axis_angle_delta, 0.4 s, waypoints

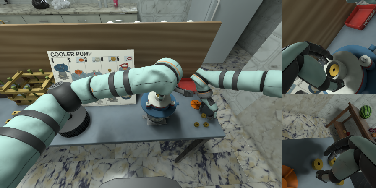R 449 -354 37, 0 0 -100, -83 -56 -1, 34, tips 13 16 104, 20 63 105, 5 63 105. L 460 -100 187, 0 0 -100, -99 17 0, 47, tips 13 -10 104, 20 -69 105, 5 -69 105. Base. Head -2 41. Camera 151 -5 551, 65 -3 -76, -4 -100 0

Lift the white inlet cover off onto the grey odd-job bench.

right position: 0.0 -0.1 0.1; rotation: -0.22 0.86 -0.47 0.2; gripper: 3.4; thumb: 0.0 0.0 0.0; index: 0.0 0.0 0.0; middle: 0.0 0.0 0.0
left position: 0.1 0.0 -0.7; rotation: -0.95 0.09 0.30 0.1; gripper: 2.2; thumb: 0.0 -0.9 0.0; index: -0.1 0.7 0.0; middle: 0.0 0.6 0.0
base: 0.0 0.0 0.0
